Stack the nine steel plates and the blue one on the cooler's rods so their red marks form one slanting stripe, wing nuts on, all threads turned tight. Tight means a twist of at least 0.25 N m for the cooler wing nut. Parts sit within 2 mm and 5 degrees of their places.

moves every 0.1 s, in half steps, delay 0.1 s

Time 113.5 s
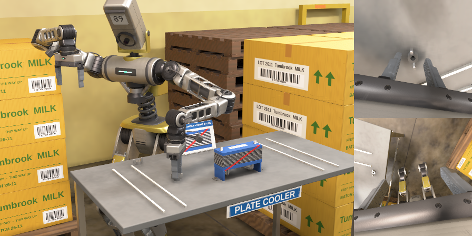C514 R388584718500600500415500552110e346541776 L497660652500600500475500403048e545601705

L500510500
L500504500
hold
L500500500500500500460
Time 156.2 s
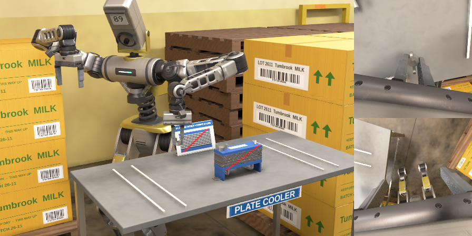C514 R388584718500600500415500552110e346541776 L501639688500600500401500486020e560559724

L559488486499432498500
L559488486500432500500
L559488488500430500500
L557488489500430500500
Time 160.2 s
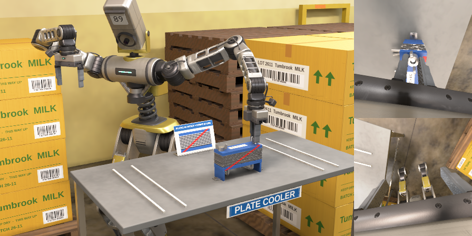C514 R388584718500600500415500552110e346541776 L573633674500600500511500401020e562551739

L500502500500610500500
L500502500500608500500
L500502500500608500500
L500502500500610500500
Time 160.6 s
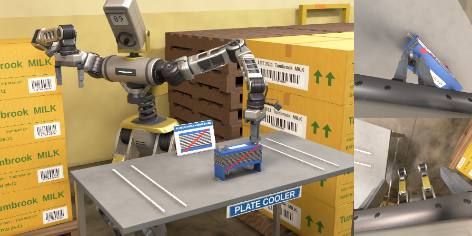C514 R388584718500600500415500552110e346541776 L573633674500600500434500425020e564554741

L500502500500610500500
L500502500500608500500
L500502500500608500500
L500502500500610500500
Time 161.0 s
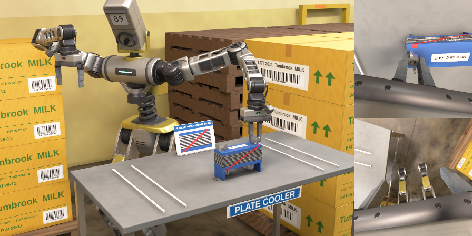C514 R388584718500600500415500552110e346541776 L573633674500600500400500497020e565557742

L499502498500610500500
L499502498500608500500
L499502498500608500500
L499502498500610500500
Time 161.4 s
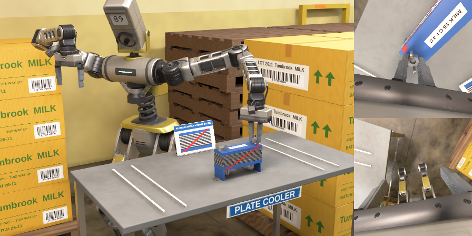C514 R388584718500600500415500552110e346541776 L573634674500600500430500572020e566560743

L499502498500610500500
L499502498500608500500
L499502498500608500500
L499502498500610500500
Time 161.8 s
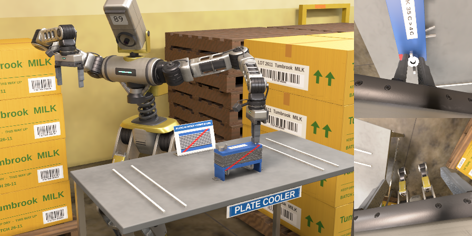C514 R388584718500600500415500552110e346541776 L573634674500600500506500600020e567562744

L499502498500610500500
L497502499500608500500
L497502499500608500500
L498502501500602500500
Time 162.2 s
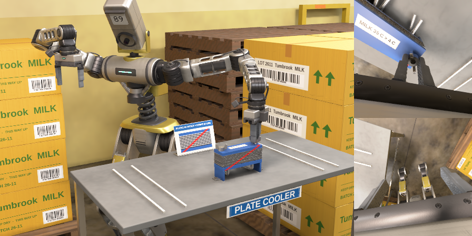C514 R388584718500600500415500552110e346541776 L573634673500600500577500563020e567564744

L500502500500564500500
L500502500500522500535
hold
hold
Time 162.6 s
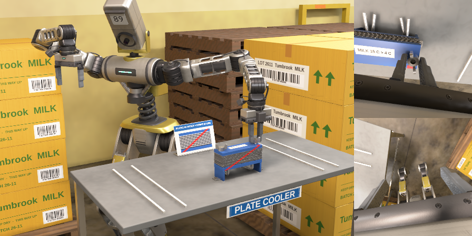C514 R388584718500600500415500552110e346541776 L573634673500600500592500539055e567564744

L500500500
L500500500500492500500
L500500500500454500500
L500500500500414500500e500500500
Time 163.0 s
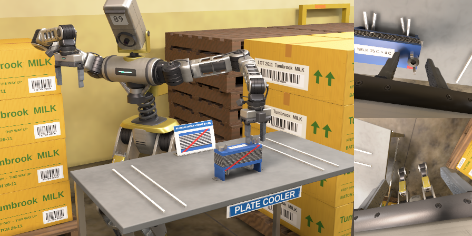C514 R388584718500600500415500552110e346541776 L573634673500600500585500552055e567564744

L500500500500396500500
L500500500500392500500
L500500500500390500500
L501500502500390500500
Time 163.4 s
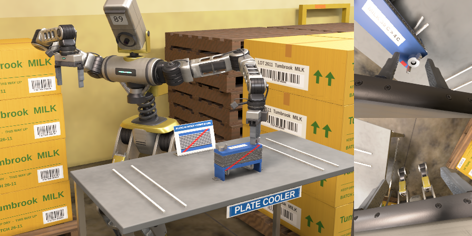C514 R388584718500600500415500552110e346541776 L573634673500600500521500598055e567563744

L500498500500392500500
L500498500500392500500
L500500500500390500500
L500502500500390500500
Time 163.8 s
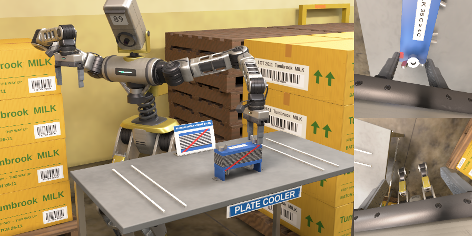C514 R388584718500600500415500552110e346541776 L573634673500600500442500581055e566560743

L500500500500392500500
L500500500500392500500
L500500500500392500500
L500500500500392500500
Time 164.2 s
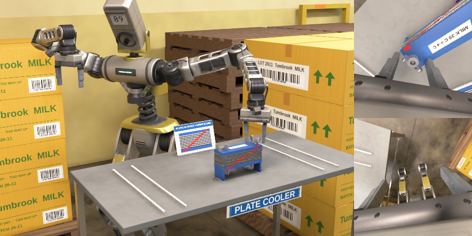C514 R388584718500600500415500552110e346541776 L573634673500600500401500513055e565557742

L500500500500390500500
L500500500500390500500
L500500500500392500500e497492499
L500500500500392500500
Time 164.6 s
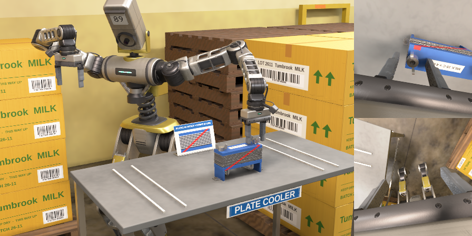C514 R388584718500600500415500552110e346541776 L573634673500600500424500435055e564555741

L500500500500392500500
L500500500500392500500
L500500500498390501500
L500500500500390500500
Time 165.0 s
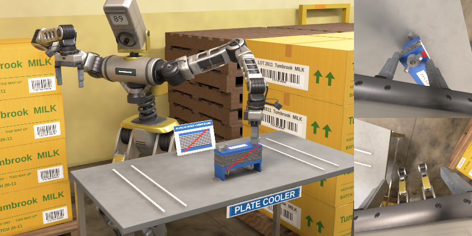C514 R388584718500600500415500552110e346541776 L573634673500600500496500400055e563552740

L500500500500392500500
L500500500500392500500
L500500500500392500500
L500500500500392500500
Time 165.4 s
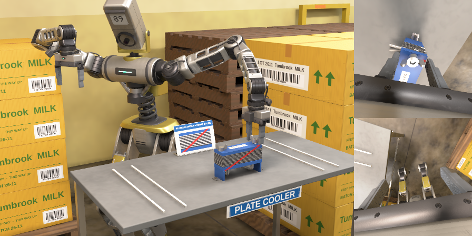C514 R388584718500600500415500552110e346541776 L573634674500600500571501429055e561548737

L500500500500392500500
L500500500500398500500
L500500500499436498500
hold
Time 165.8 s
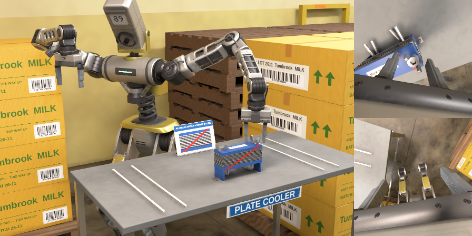C514 R388584718500600500415500552110e346541776 L573634673500600500600500490055e559545735

L500498500500498500500
hold
L500500500500500500460
L500500500500500500460
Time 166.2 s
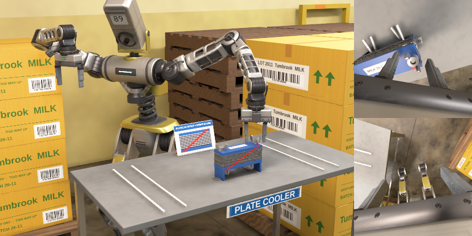C514 R388584718500600500415500552110e346541776 L573634673500600500600500491037e559544735

L500500500500500500470
hold
L500500500500508500500
L500500500500546500500
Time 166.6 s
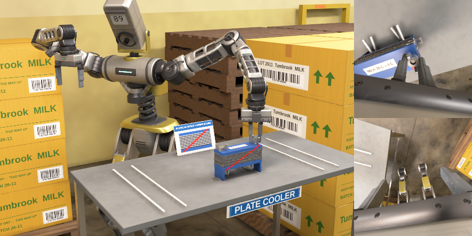C514 R388584718500600500415500552110e346541776 L573634674500600500599500489021e559545735

L500500500500588500500
L500500500500606500500
L500500500500608500500
L500500500500608500500
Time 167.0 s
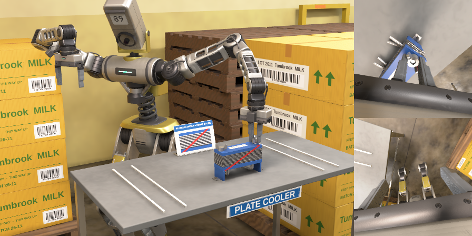C514 R388584718500600500415500552110e346541776 L573634674500600500567500425021e561548738

L500500500500608500500
L500500500500610500500
L500500500500610500500
L500500500500608500500
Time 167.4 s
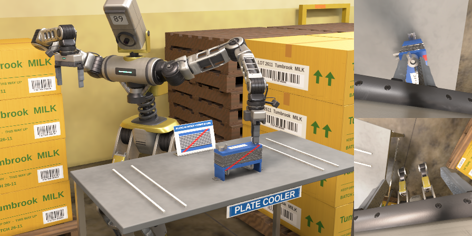C514 R388584718500600500415500552110e346541776 L573634674500600500490500401021e563552740

L500500500500608500500
L500500500500610500500
L500500500500610500500
L500500500500608500500
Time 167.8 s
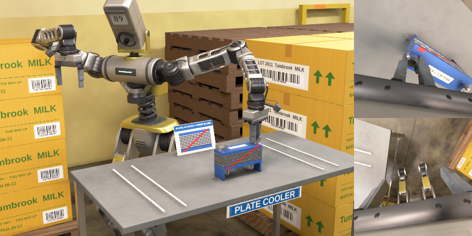C514 R388584718500600500415500552110e346541776 L573634674500600500420500440021e565556742

L500500500500608500500
L500500500500608500500
L500500500500610500500
L500500500500610500500
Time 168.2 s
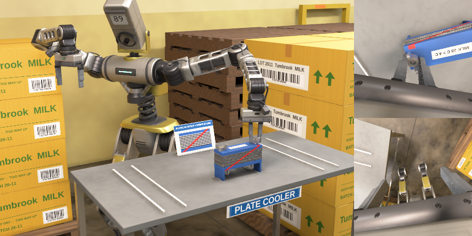C514 R388584718500600500415500552110e346541776 L573634674500600500402500518021e566558743

L500500500500608500500
L500500500500608500500
L500502500500610500500
L500502500500610500500
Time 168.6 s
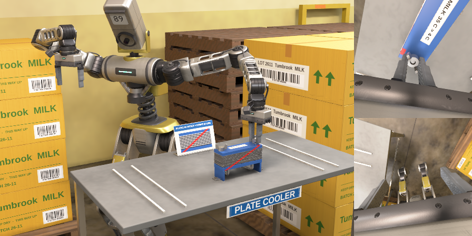C514 R388584718500600500415500552110e346541776 L573634674500600500447500585021e567561743

L500502500500608500500
L500502500500608500500
L500502500500610500500
L500502500500610500500
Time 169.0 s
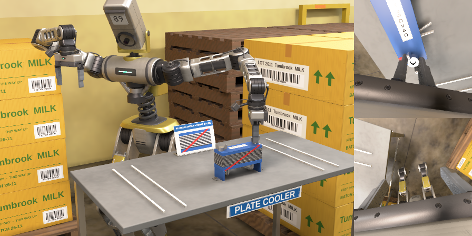C514 R388584718500600500415500552110e346541776 L573634674500600500526500596021e567563744

L500502500500608500500
L500502500500608500500
L500502500500602500500
L500500500500564500500
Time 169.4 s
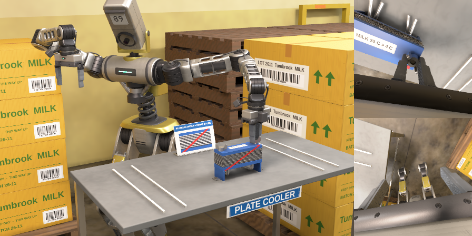C514 R387584718500600500415500552110e346541776 L573634674500600500588500548021e567564744

L500500500500522500534
hold
hold
hold
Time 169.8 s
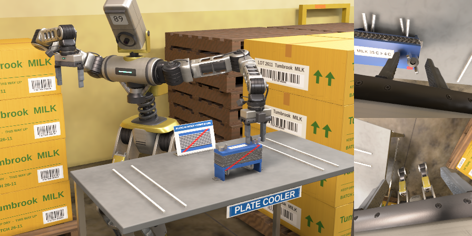C514 R388584718500600500415500552110e346541776 L573634674500600500592500539055e567564744

L500500500500492500500
L500500500500456500500
L499500498500418500500e499500498
L500500500500402500500
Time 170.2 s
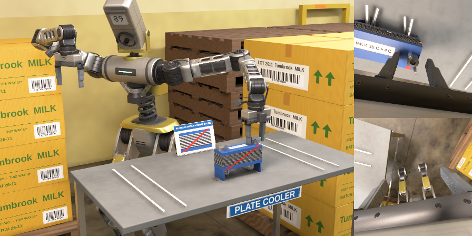C514 R388584718500600500415500552110e346541776 L573634674500600500575500567055e567564744

L500500500500398500500
L500500500500398500500
L500500500500398500500
L500500500500398500500
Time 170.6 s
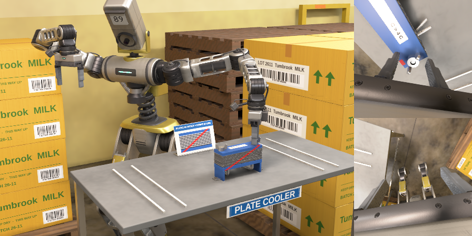C514 R388584718500600500415500552110e346541776 L573634674500600500507500600055e567562743

L500500500500398500500
L500500500500398500500
L500500500500396500500
L500500500500396500500
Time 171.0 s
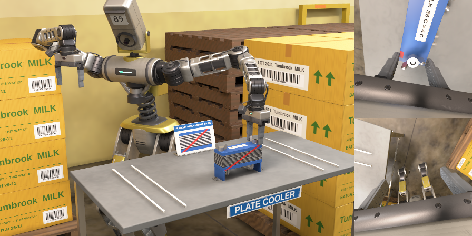C514 R388584718500600500415500552110e346541776 L573634673500600500434500576055e566560743

L500500500500398500500e499496498
L500500500500398500500
L500500500500398500500
L500500500500398500500
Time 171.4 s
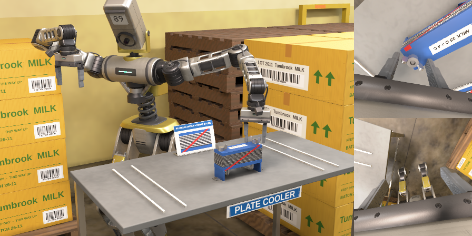C514 R388584718500600500415500552110e346541776 L573634673500600500400500508055e566558742

L500500500500398500500
L500500500500398500500
L500500500500398500500
L500500500500398500500
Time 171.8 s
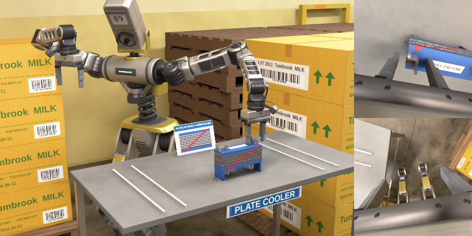C514 R388584718500600500415500552110e346541776 L573634674500600500424500436055e565555741

L500500500500396500500
L500500500500396500500
L500500500500406500500
L500500500500442500500
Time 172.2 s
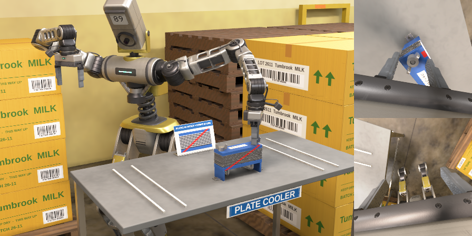C514 R388584718500600500415500552110e346541776 L573634674500600501489501401055e563552740

L500500500500480500500
hold
hold
L500500500498500501460
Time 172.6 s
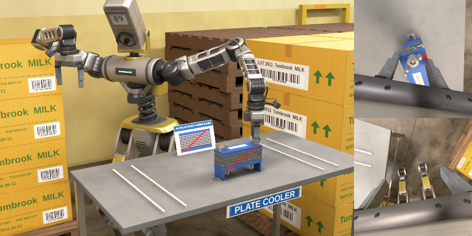C514 R388584718500600500415500552110e346541776 L573634674500600501498501400055e563552739

L500500500498500501460
L500500500500500500470
hold
L500500500500524500500
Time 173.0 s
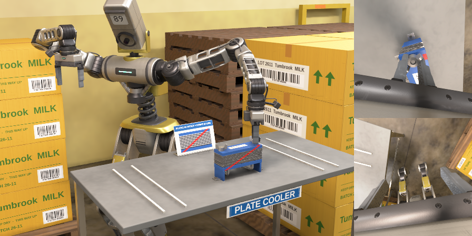C514 R388584718500600500415500552110e346541776 L573634674500600500498500400020e563552740

L500500500500566500500
L500500500500594500500
L500500500500604500500
L500500500500604500500
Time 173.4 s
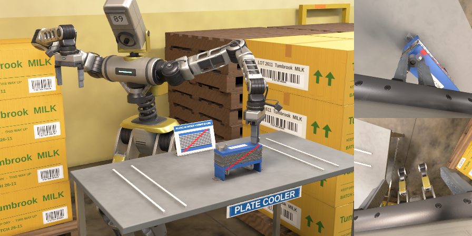C514 R388584718500600500415500552110e346541776 L573634674500600500440500420020e564555741

L500500500500604500500
L500500500500604500500
L500500500500606500500
L500500500500606500500
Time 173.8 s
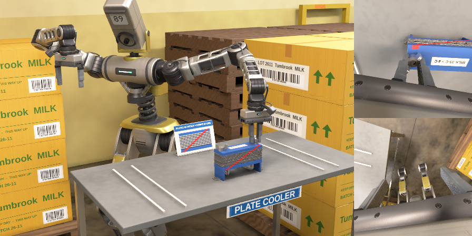C514 R388584718500600500415500552110e346541776 L573634674500600500401500487020e565557742

L500500500500604500500
L500500500500604500500
L500500500500604500500
L500500500500604500500
